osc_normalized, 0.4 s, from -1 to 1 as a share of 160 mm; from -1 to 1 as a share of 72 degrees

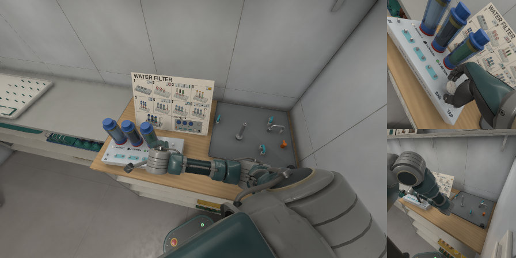R 442 -25 84, 1 -2 -100, 99 -14 1, 42, tips 15 19 124, 24 74 125, 6 76 125, -10 42 57, -22 41 51. Base. Head -27 56. Camera 116 -35 737, 50 -25 -83, -45 -89 0

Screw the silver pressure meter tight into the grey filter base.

[-0.017, 0.003, -0.004, 0.002, 0.006, 0.622, -0.01, 0.000, 0.000, 0.000, 0.000, 0.007, 0.000, 0.000, 0.000, 0.000, 0.001, -0.006, 0.030, 0.005, -0.006, 0.024, 0.000, 0.000, 0.000, 0.000, 0.000]
